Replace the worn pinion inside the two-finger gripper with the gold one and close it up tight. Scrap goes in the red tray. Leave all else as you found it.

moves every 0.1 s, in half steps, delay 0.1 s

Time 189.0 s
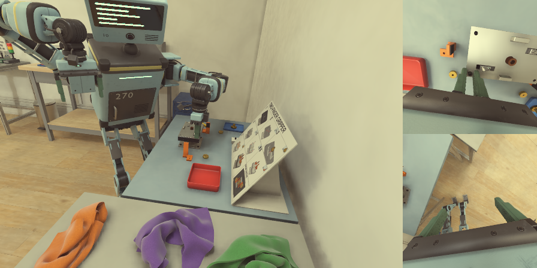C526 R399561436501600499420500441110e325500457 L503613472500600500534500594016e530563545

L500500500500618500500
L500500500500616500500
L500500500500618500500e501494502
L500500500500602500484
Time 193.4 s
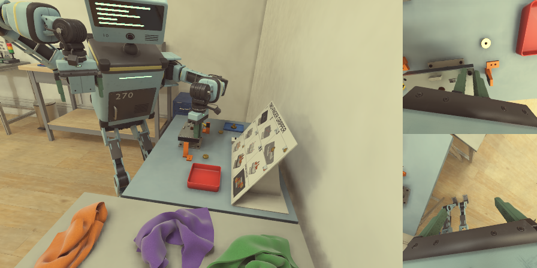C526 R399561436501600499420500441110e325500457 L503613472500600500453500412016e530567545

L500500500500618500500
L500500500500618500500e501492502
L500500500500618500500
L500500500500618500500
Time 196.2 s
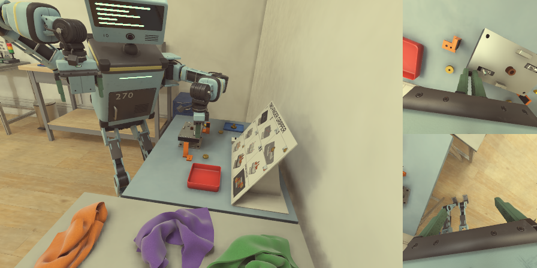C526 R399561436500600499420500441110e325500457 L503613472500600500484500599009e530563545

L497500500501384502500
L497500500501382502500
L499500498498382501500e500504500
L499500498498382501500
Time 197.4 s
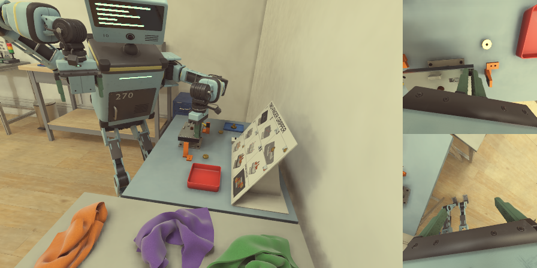C526 R399561436501600499420500441110e325500457 L503613472500600500467500406009e529567545

L500500500498382501500
L500500500500382500500
L500500500500398500510
L500500500500482500507e501496502
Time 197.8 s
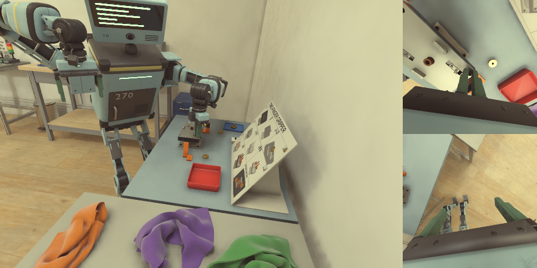C526 R399561436501600499420500441110e325500457 L503613472500600500553500416009e529569545

L500500500500570500500
L500500500500610500500
L498502501500616500500
L500500500500618500500e503488503
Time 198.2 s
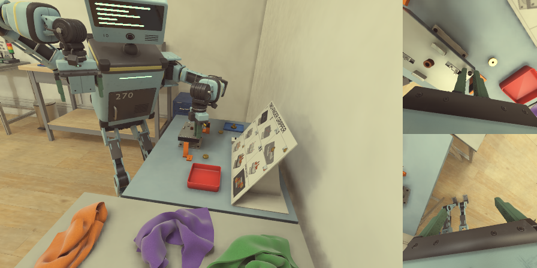C526 R399561436501600499420500441110e325500457 L503613472500600500528500404016e529568545

L500500500500620500500
L500498500500618500500
L500500500500616500500
L502500499500618500500e502490499
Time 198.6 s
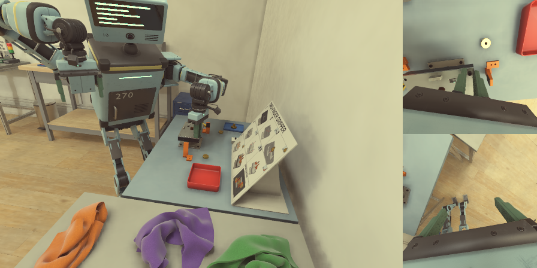C526 R399561436501600499420500441110e325500457 L503613472500600500453500412016e529567545

L500500500500618500500
L500500500500616500500
L500500500500618500500e501492502
L500500500500618500500
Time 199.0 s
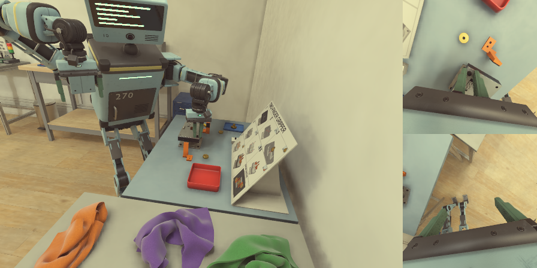C526 R399561436500600499420500441110e325500457 L503613472500600500400500491016e530566545

L500500500500618500500
L500500500500618500500e501494502
L500500500500618500500
L500500500499616498500
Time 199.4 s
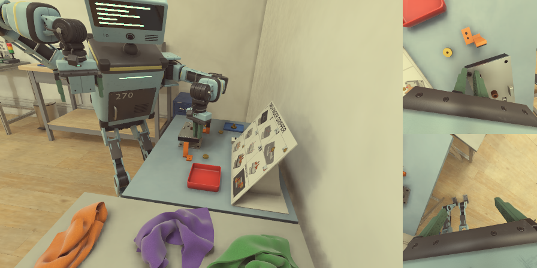C526 R399561436501600499420500441110e325500457 L503613472500600500431500572016e530564545

L500502500500616500500e501494502
L500500500500618500500
L500498500500618500500
L500500500500616500500e501494502
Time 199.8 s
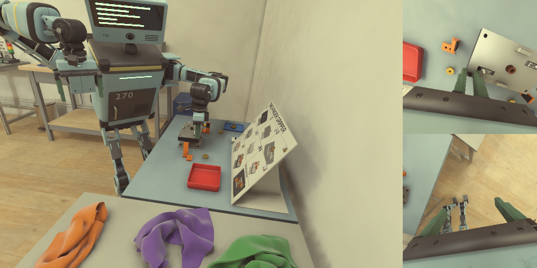C526 R399561436500600499420500441110e325500457 L503613472500600500512500599016e530563545

L500500500500618500500
L500500500499618498500
L500500500500618500500e501494502
L500500500500618500500
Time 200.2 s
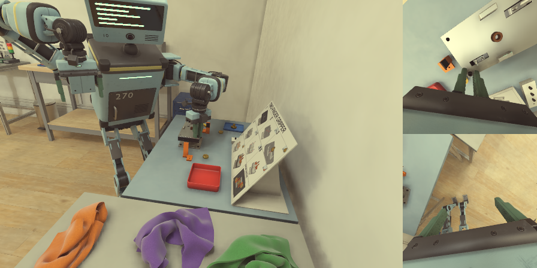C526 R399561436501600499420500441110e325500457 L503613472500600500584500554016e530562545

L500500500500610500500
L500500500500568500500
L500500500500524500500
hold
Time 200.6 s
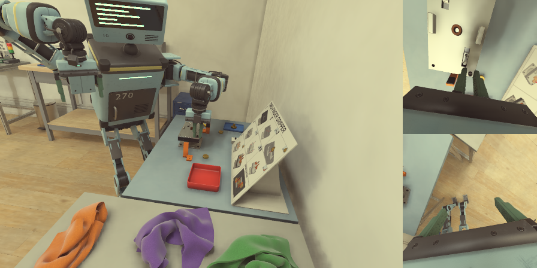C526 R399561436501600499420500441110e325500457 L503613472500600500599500484016e530562545

hold
L500500500500450500484e500496500
L500500500500402500500
L500500500500382500500
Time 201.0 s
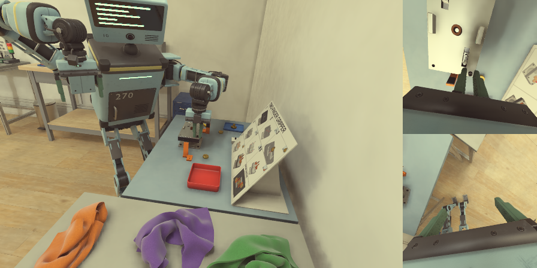C526 R399561436501600499420500441110e325500457 L503613472500600500600500495015e530562545

L497500500498382501500e500502500
L497500500498382501500
L498500501500384500500
L498500501500384500500
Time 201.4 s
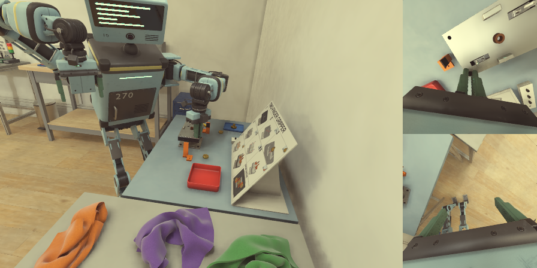C526 R399561436501600499420500441110e325500457 L503613472500600500566500575009e530562545

L497500500500382500500e500502500
L497500500501382502500
L497500500500384503500
L497500500498382501500e500502500
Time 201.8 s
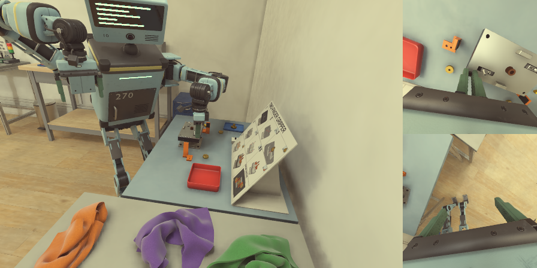C526 R399561436500600499420500441110e325500457 L503613472500600500484500599009e530563545

L498500501500382500500
L500500500500384500500
L499500498500382500500
L499500498500382500500e499500498
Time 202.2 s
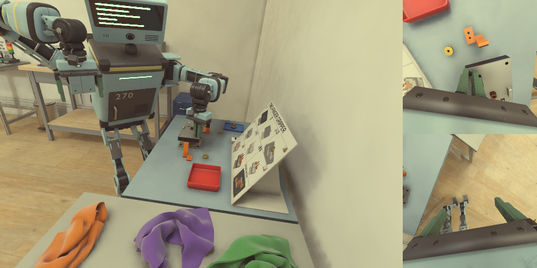C526 R399561436501600499420500441110e325500457 L503613472500600500414500551009e530564545

L497500500498382501500
L498500501498382501500
L500500500500382500500
L500500500500382500500e499504498
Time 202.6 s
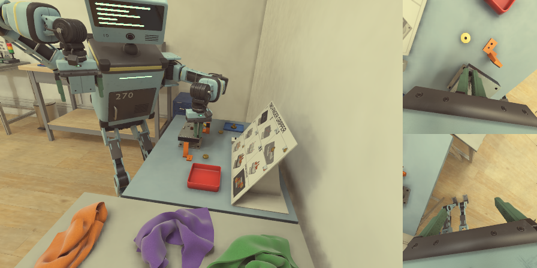C526 R399561436500600499420500441110e325500457 L503613472500600500406500465009e530565545

L499500498498382501500
L499500498498384501500
L499500498500384500500e500506503
L500500500500382500500
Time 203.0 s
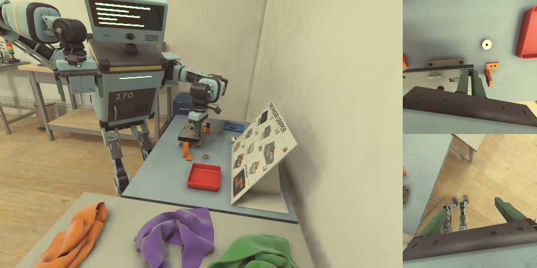C526 R399561436500600499420500441110e325500457 L503613472500600500467500405009e529567545

L500500500498382501500
L500500500498382501500e500508500
L500500500500398500510
L500500500500482500507
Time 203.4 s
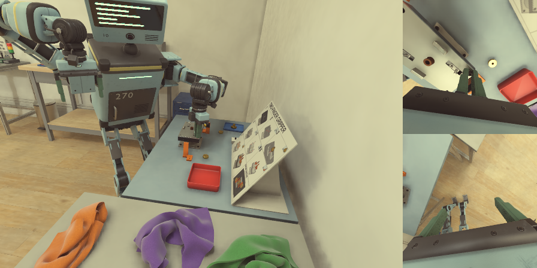C526 R399561436500600499420500441110e325500457 L503612472500600500553500415009e529569545

L499500498500568500500
L500500500500610500500e503490503
L498500501500618500500
L500500500500618500500
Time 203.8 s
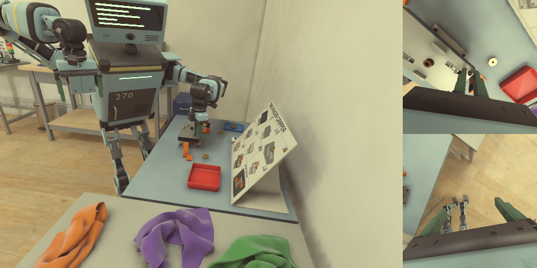C526 R399561436501600499420500441110e325500457 L503612472500600500528500404016e529568545

L500500500500618500500e503492503
L500500500500618500500
L500500500500618500500
L500500500500618500500e503490503
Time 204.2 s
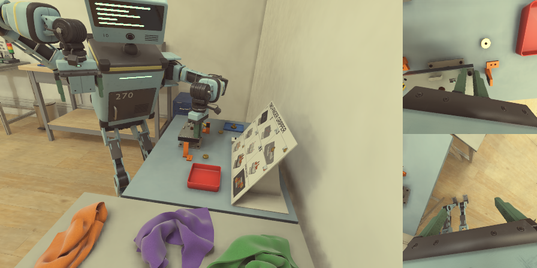C526 R399561436501600499420500441110e325500457 L503612472500600500444500417016e530567545

L500500500500618500500
L500500500500618500500
L500502500500618500500
L500500500500618500500e503490503
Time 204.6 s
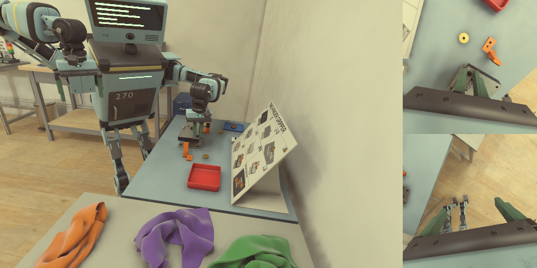C526 R399561436501600499420500441110e325500457 L503613472500600500400500492016e530565545

L500500500499618498500
L502498499499616498500
L500500500500618500500
L500500500500618500500e501494502
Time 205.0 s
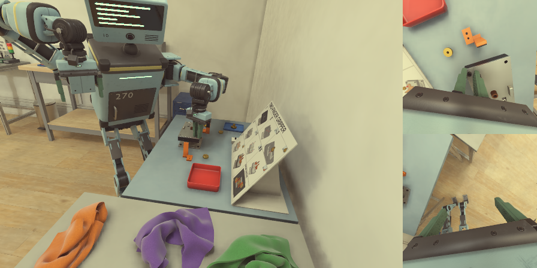C526 R399561436501600499420500441110e325500457 L503612472500600500430500572016e530564545

L500502500502618499500
L500500500500618500500
L500500500500618500500e501492502
L500500500499616498500
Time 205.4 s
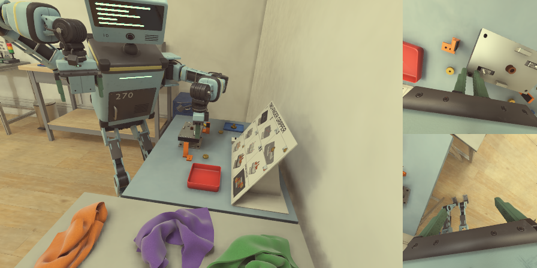C526 R399561436501600499420500441110e325500457 L503613472500600500512500599016e530563545

L500498500499618498500
L500500500500618500500
L500500500500618500500e501494502
L500502500500618500500
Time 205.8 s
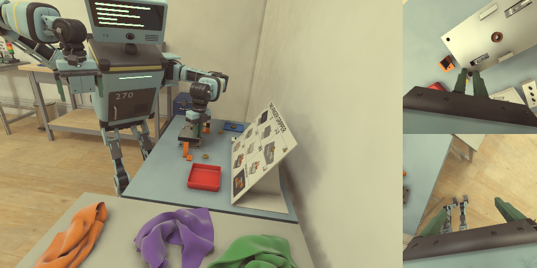C526 R399561436501600499420500441110e325500457 L503612472500600500584500554016e530563545

L500500500500602500484
L500500500500520500500
L500500500500432500500e500496500
L498500501500390500500
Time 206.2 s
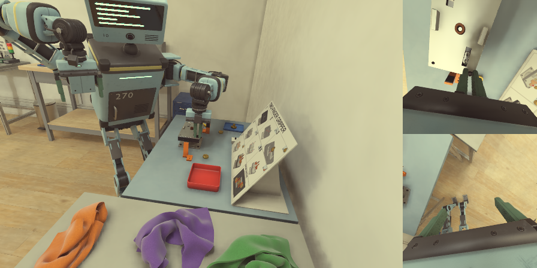C526 R399561436500600499420500441110e325500457 L503613472500600500600500498009e530562545

L498500501500382500500
L498500501500382500500
L497500500500382500500e500500500
L497500500500382500500
